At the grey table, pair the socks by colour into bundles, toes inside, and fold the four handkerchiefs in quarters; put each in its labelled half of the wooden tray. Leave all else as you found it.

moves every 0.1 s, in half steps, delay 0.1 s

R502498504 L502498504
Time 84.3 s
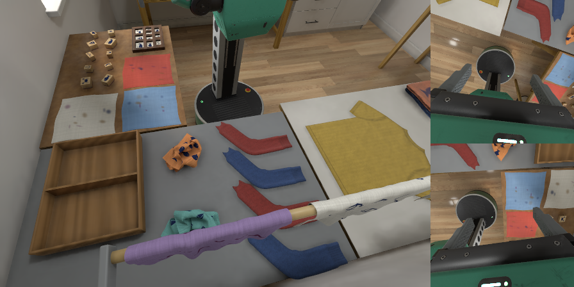C558 R472565399500600500406500466110e412552457 L582551418500600500406500466110e629516496

B503498499
B510494497
B521487495
B531481493
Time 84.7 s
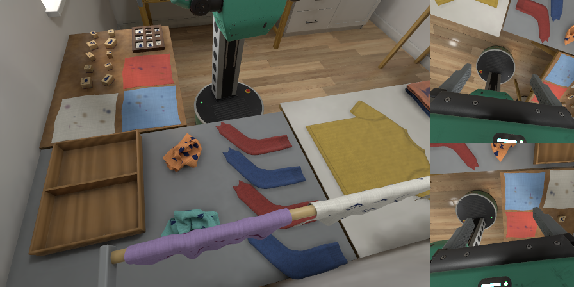C558 R470565397500600500406499466110e411552455 L581551415500600499406499467110e628516494

B539476490
B545472488
B549468487
L500496507 B552466486
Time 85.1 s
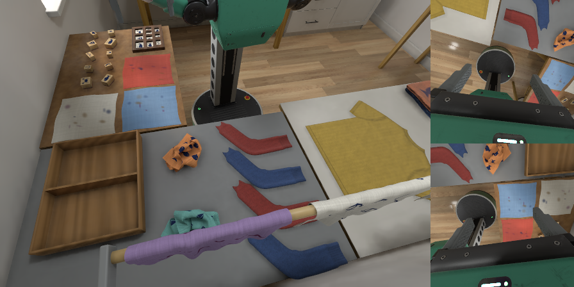C558 R461566377500600500405500470110e405552440 L572552392500600500405500470110e622516472

B553466486
B552467486
B549469487
B544473489
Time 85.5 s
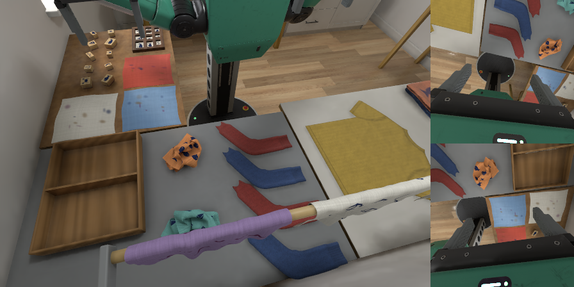C558 R449566356500600500404500473110e394553419 L560552367500600500404500473110e613516441

B538477491
B529482492
B519488495
B509495498
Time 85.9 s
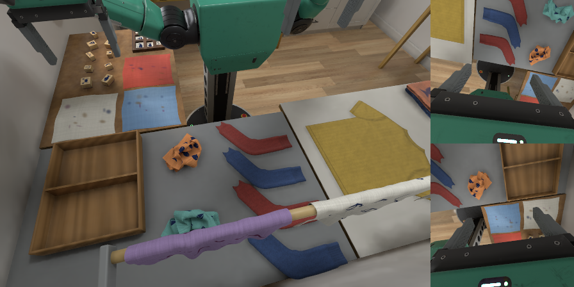C558 R439566338500600501403500476110e386552404 L550552345500600500403500476110e606516420

hold
hold
hold
R498502496
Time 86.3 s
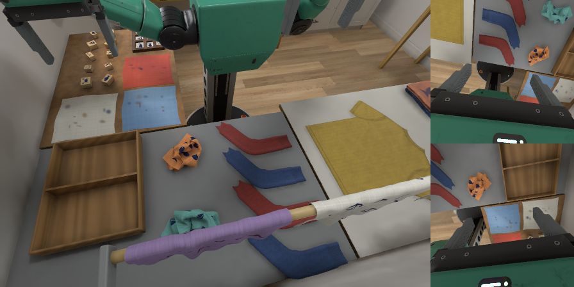C558 R439565339499600500403499476110e385552402 L551551345500600499403499477110e606516418

hold
hold
hold
R527528499500504500492e499518477 L522540500496500499492
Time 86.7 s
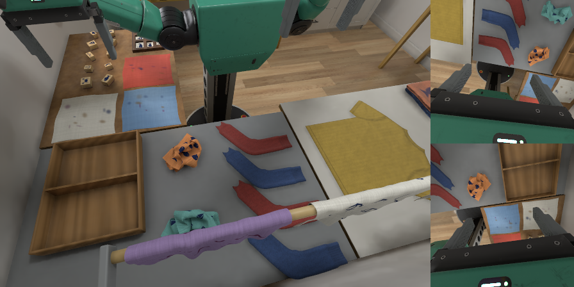C558 R438566337500600500403500476110e385553402 L550552344500600500403500477110e605516417

R551560489500510500484e497538454 L542582492494500498484
R560572483500512500500e501540450 L550596484494500498500
R562570484500514500493e504524462 L547594484493500500493
R558570489498514499500e510506471 L545590487493500500500e552526485
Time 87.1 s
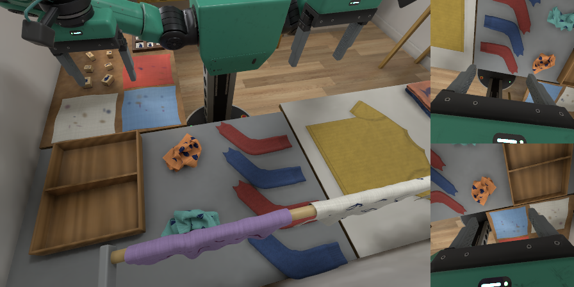C558 R449579335499600501401500484087e385558395 L558569341501600496403500476087e613518418

R560566490498514499493e515500471 L542586488494500498493e545528480
R561566486500514500500e518508459 L542586485494500498500e534526482
R560568483500514500494 L541586480494500498494e529524483
R560568483498514499500 L539584476493500500500e524524480
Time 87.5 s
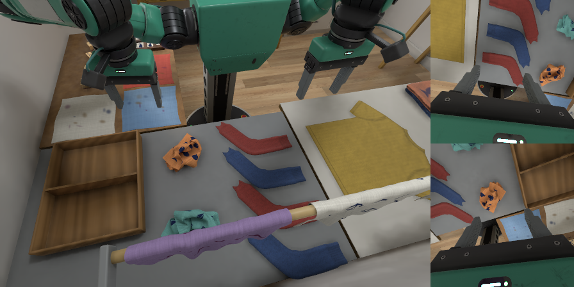C558 R462594332499600500400499495074e388560387 L568589338502600491403500476074e623523415

R562566484498516499494 L537582477494500498494e528532473
R562566484498516499500 L536580479494500498500
R563566483500516500495 L534578475494500498495e528542466
R563566483500516500500 L531576473494500498500e534554461
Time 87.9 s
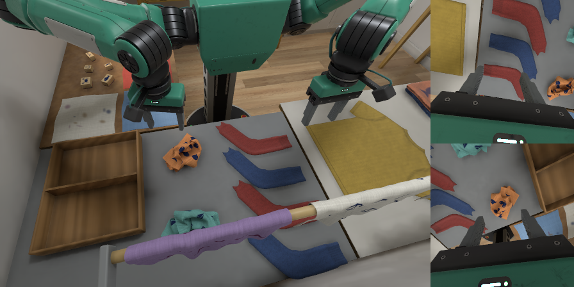C558 R474608328499600500400499505068e395558379 L575606333503599487403500477068e629529410

R563564483498516499495 L529576472494500501495e534560461
R564564481498518499500 L526574469494500501500e520550463
R564564481498518499496 L523572470496500499496e515548464
R564562481498518499500 L522570469494500498500e511548464
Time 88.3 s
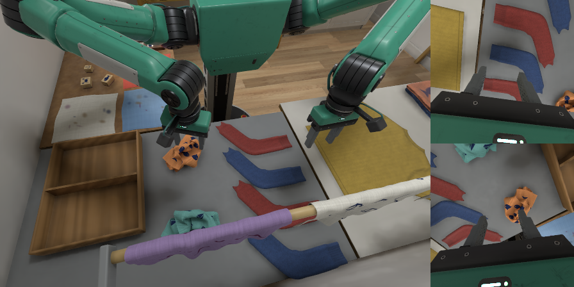C558 R490625323499600500402499520054e406556369 L582625325504599483403500477054e636540403

R564562481498518499495 L524570465494500498495e512554465
R565562479500520500500 L523566463496500499500e513560463
R565562477500520500496 L522566461496500499496e518570464
R565562477498520499500 L521564459496500499500e511564466
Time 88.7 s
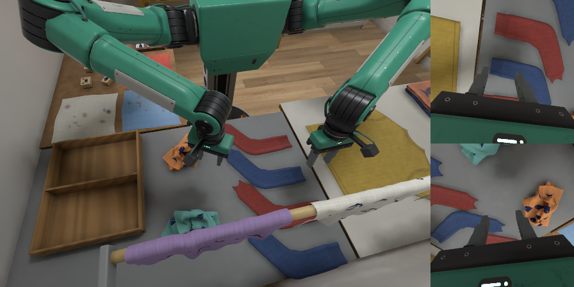C558 R503638320499600500405499533049e421557358 L586639318505598481403500477049e639552395

R566562478498522499497 L521564459496500499497
R567562476498522499500 L519562458496500499500
R567562476498522499497 L519560455496500499497
R569560474498522499500 L518558452496500499500
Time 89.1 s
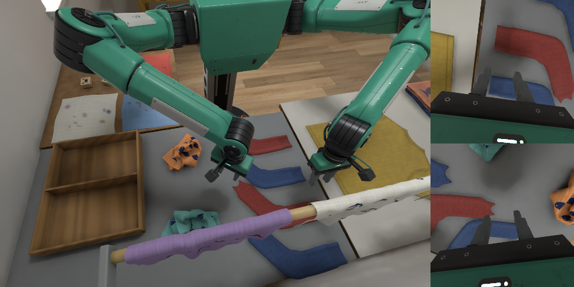C558 R518653314499600500412499548042e438561348 L591654308505597478403500477042e640564388

R569558474498522499497 L516556453496500499497e494570469
R569560474498524499500 L515556450
R566556475498522499500e582540476 L516552453496500499500
R539532486498514499500 L506528473
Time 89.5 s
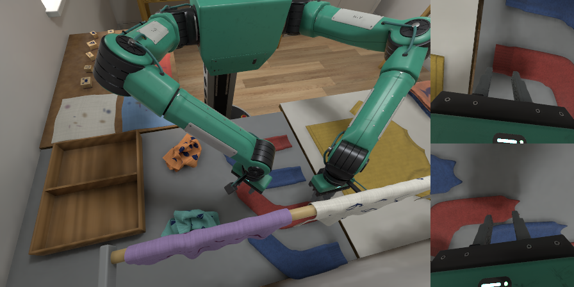C558 R535669308500600500424500564036e455570341 L596669295506597476403500476036e638578382

R511506498 L500506493
hold
R496496502
hold
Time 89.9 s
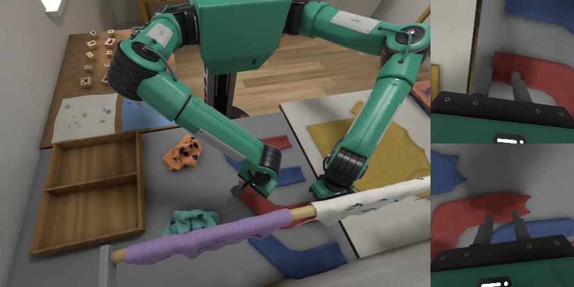C558 R539671307500600499426500568036e462572340 L596671293506596474403500477036e637581380

hold
R498516506502500501500e497526493 L496514492
R496534509e491546489 L493528485502498501500
R495536507e495542489 L492530487
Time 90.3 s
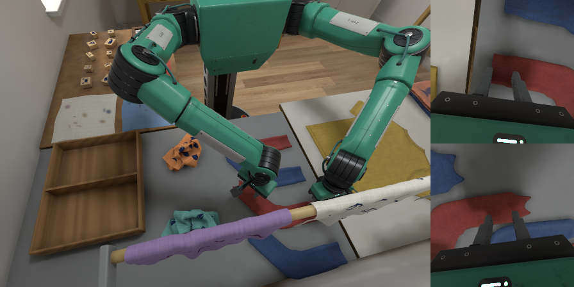C558 R539673307500600500426500568036e461574339 L596673292506596474403500477036e636582379

R497524505500498500500 L495522494
R499516504 L498514499
R501512503 L499512502
R501508503 L499510502
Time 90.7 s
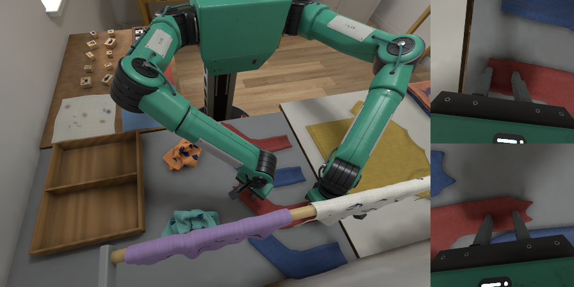C558 R538679308500600500426499567036e460580338 L595679290506597475403500476036e634586377

R499506502 L499510502
hold
R499506502
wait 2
L499508502
R499504502500500500493 L499506502500502500493
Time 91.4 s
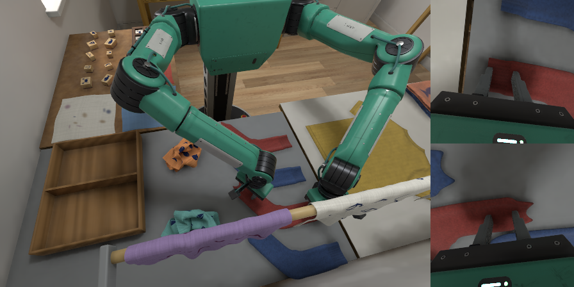C558 R538680308500600500426500567036e461580337 L595679290506597475403500476036e633587377

L499504502
hold
hold
R499504502502500501494 L501504503500500500494
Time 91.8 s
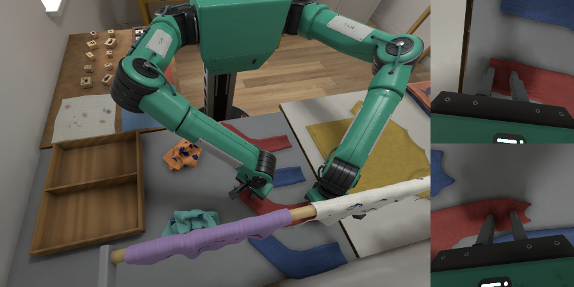C558 R538680308500600500426500567029e461580337 L595679290506597475403500476029e633587377

hold
hold
R499504502500500500494 L501504503502500501493
hold
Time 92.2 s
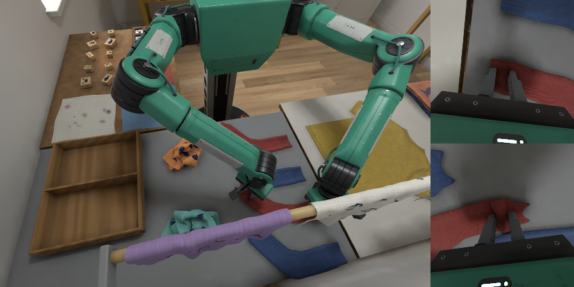C558 R538680308500600501426499567023e461580337 L595679290506597475403500476024e633587377

hold
R498504503500502500493 L499504502500500500494
hold
hold
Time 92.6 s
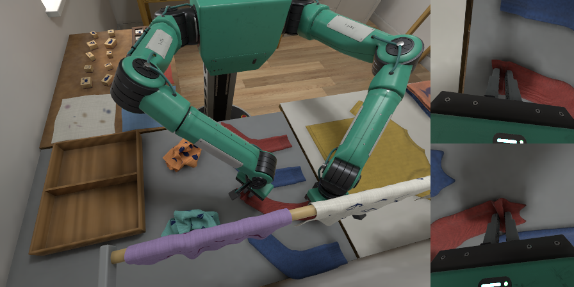C558 R538680308500600500426500567011e461580337 L595679290506597476403500477012e633587377

R499504502500500500496 L501504503500500500496
hold
hold
R498504503502500501495
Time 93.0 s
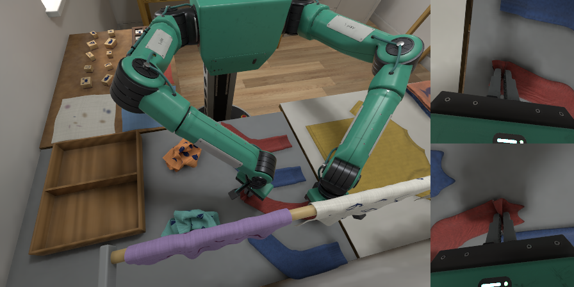C558 R538680308500600500426500567005e460580337 L595679290506597475403500477006e633587377

hold
hold
hold
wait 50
R499480504 L499480504
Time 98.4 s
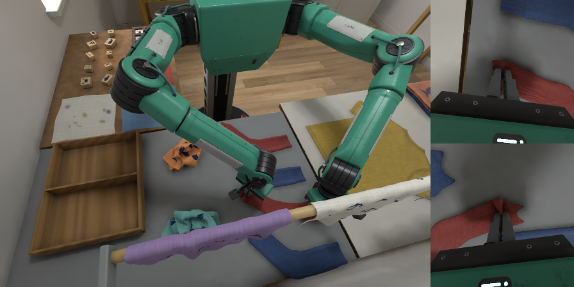C558 R538680308500600500426500567003e461580337 L595679290506597475403500477006e634587377

R499454504 L499454504
R500440507 L498442506500498500495
R499444512 L496444512
R497452515e497472508 L495450518500500500500
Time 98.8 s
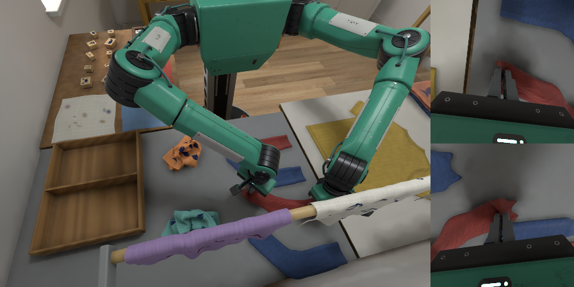C558 R538672308500600501426499567003e459576339 L595671290506597476403500476006e635583378

R496456524 L495456525
R493456546 L492460548504500501500
R488460570 L487460569509500501500
R483462588 L483460585511500502500e524462529
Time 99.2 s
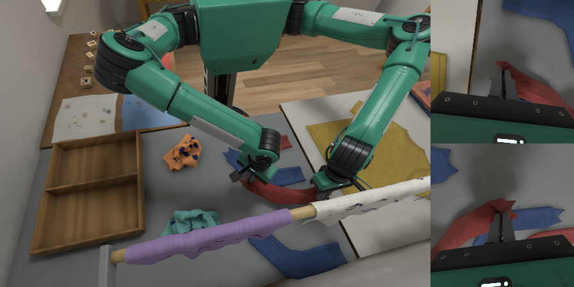C558 R537661316500600500426500567003e455569341 L593660298505597478403500476004e638575382

R481468598 L482468597511500502500e525462531
R482478597 L480478596511500502500e524474529
R485488589 L482488590512500501500e520482524
R486494580 L484494584512500501500e518486520
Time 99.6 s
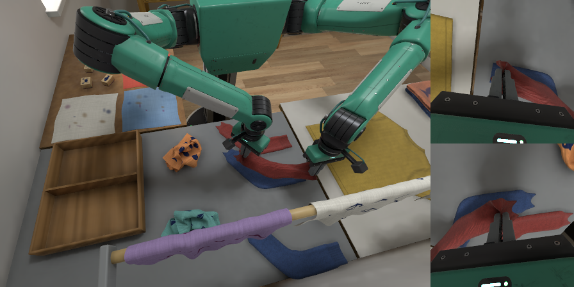C558 R532655337500600500426500567003e449560346 L588654319503599485403500476004e644567390

R484500576 L484500579511500502500e515490517
R483502574 L486504577508500503500e515492517
R486504573 L485504575508500503500e513496513
R487508571 L486506573509500501500e512498511
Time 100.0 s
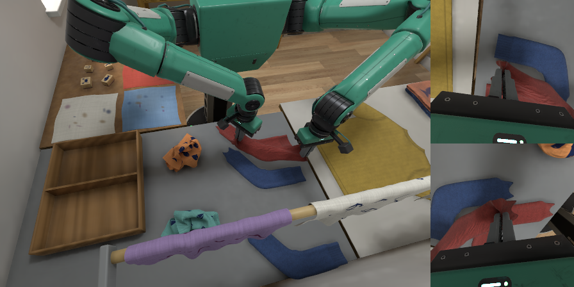C558 R529655353500600500426500567003e447556348 L585654336502600491403500476004e648563395

R488512570 L486512573509500501500e509498508
R487516569 L485516572506500502500
R487522569e520492499 L485520572506500502500
R487528569 L487526571507500500500
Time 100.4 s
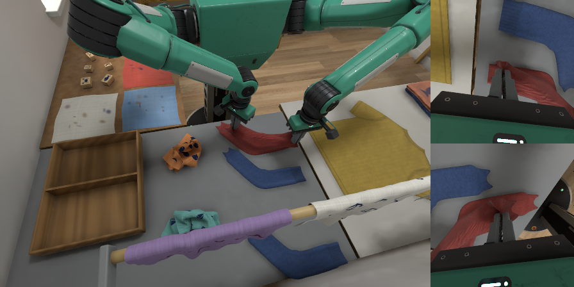C558 R525659368499600500426499567003e449553349 L581658351500600496403500476004e651562398

R487528561 L488528567507500500500
R491518538 L492518540
hold
R499500502
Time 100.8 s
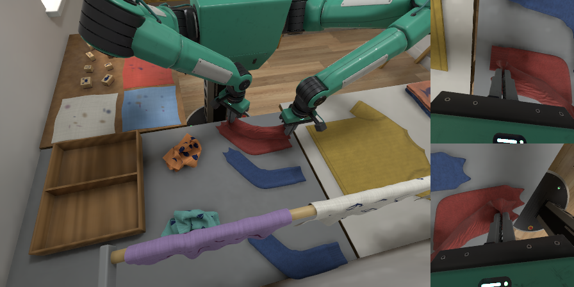C558 R523663378499600500426499567003e454553349 L579662362500600500403500476004e652564398

L499498502
hold
hold
L499498502
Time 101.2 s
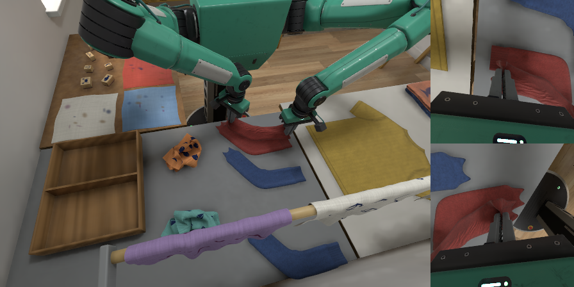C558 R523663378499600501426499567003e454553348 L579662362500600500403500476004e652564398

R499498504
hold
hold
hold
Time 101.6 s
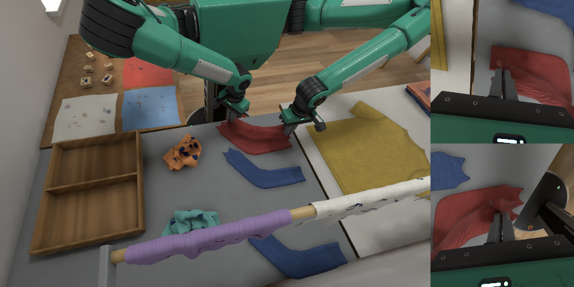C558 R523663379499600501426499567003e455553349 L579662362500600500403500476004e652564398

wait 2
R491486484 L495486487
R484474467 L489474470e486490493
R481474460 L486476464e482492488
R483484461 L486486464e482500483
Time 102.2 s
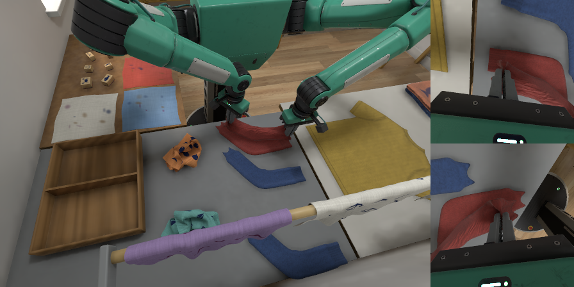C558 R522661375499600501426499567003e449552350 L578660359500600501403500476004e650563397

R484494460 L486496461e480506479
R486502457 L487502459e478512475
R487510462 L489510463e480514476
R489516473 L489516473
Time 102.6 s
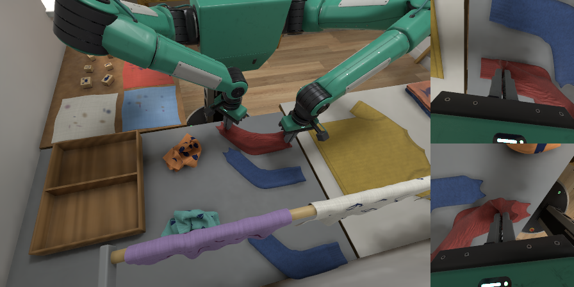C558 R519659367500600501426499567003e441554351 L575658351500600501403500476004e646563393

R494520491 L497520491
R501524506e506526485 L503524507
R506524516e505538479 L506524516
R506522519e508532481 L505522518
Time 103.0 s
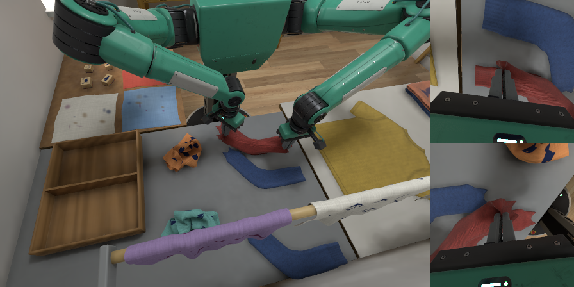C558 R517664362499600501426499567003e440558349 L574663347500600501403500476004e644566390

R505520521 L505518521
R507518525 L507518525
R508516527 L508518527
R506516526 L508516527
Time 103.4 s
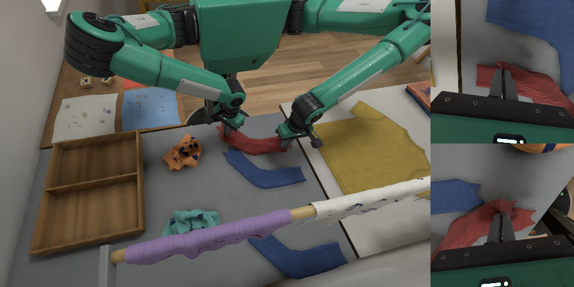C558 R519669367499600501426499567003e444563346 L575668351500600500403500476004e645568391

R507518525 L507516525
R507518525 L507518525
R506518523 L506518523
R506518523 L506516523
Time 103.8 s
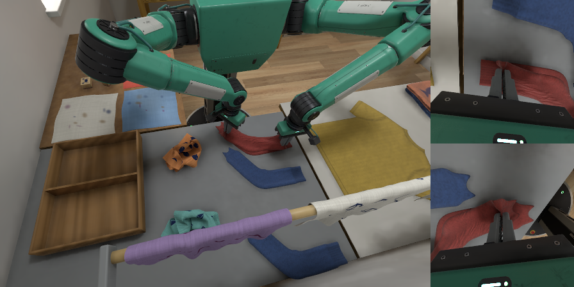C558 R520673372499600500426499567003e449565344 L577672356500600500403500476004e648569392

R506518523 L506516523e515520503
R504516522 L507516522e525534505
R504508515 L505510513
L501502506
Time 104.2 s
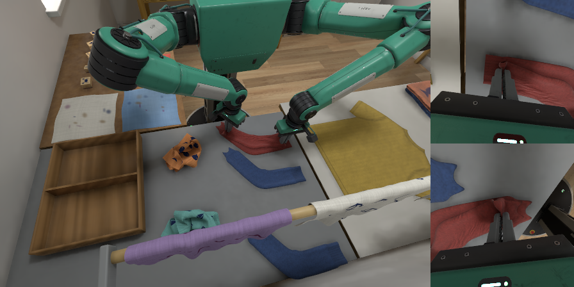C558 R522677377500600500426499567003e454568342 L578676361500600500403500476004e651574393

hold
R497500501
hold
hold
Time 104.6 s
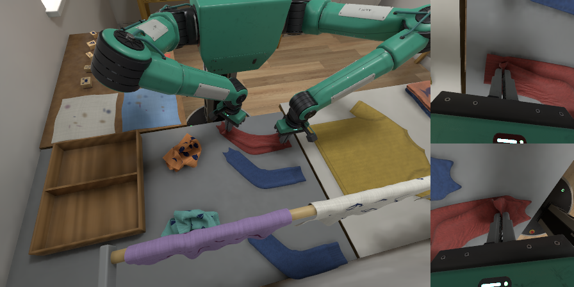C558 R522677377500600501426499567003e455568341 L578677362500600500403500476004e651574393

hold
R499502502 L499504502
R499506502500500500510 L499508502500500500510
R499506502500500500506 L500506500500500500506
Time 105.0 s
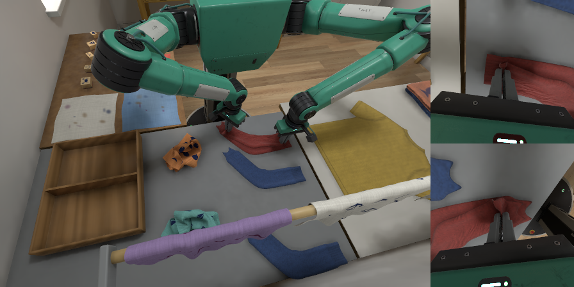C558 R522678377500600501426499567003e455568341 L578677362500600500403500476004e651575392

hold
hold
L501498503500500500497
R499500502
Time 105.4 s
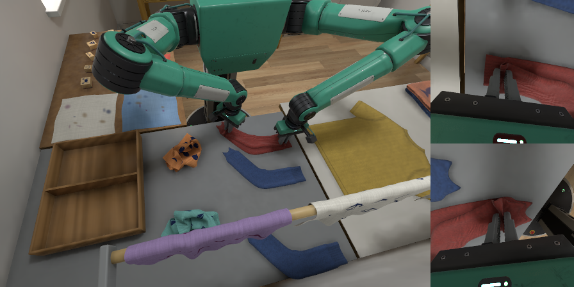C558 R522679377500600501426499567008e455569341 L579678362500600501403500476005e651575392

R499500502500500500511 L499500502500500500515
hold
L499498502
hold
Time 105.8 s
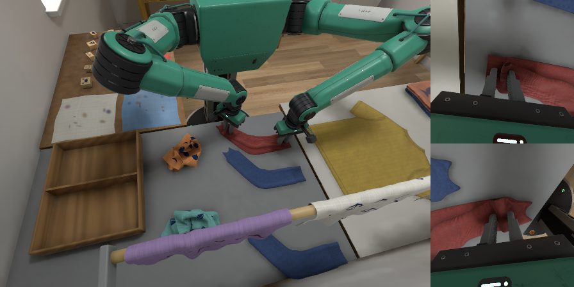C558 R522679377500600501426499567019e455569341 L579678362500600501403500476020e651576392

R501498503500500500513 L499498502500500500513
hold
R500498500498500499507 L499498502500500500507
R499496502e501492503 L499494502
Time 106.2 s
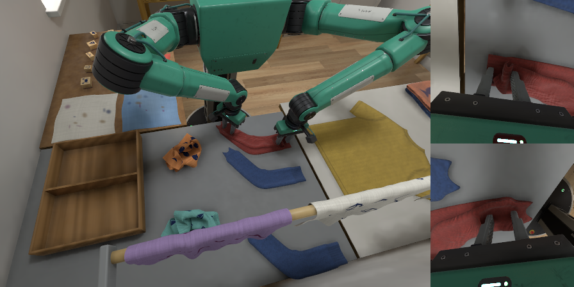C558 R522679377500600501426499567039e455569341 L578678362500600501403500476039e651575392

R499490502500500500503 L500488500
R499478502 L502478501
R499470502 L501470503
R501478503 L498478503
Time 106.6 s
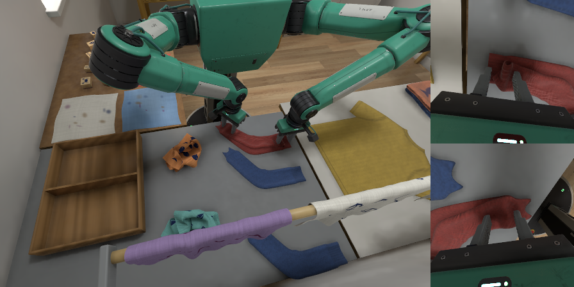C558 R522675377500600500426499567042e455567342 L579675361500600501403500476040e652574393

L499492502498500499503
hold
hold
hold
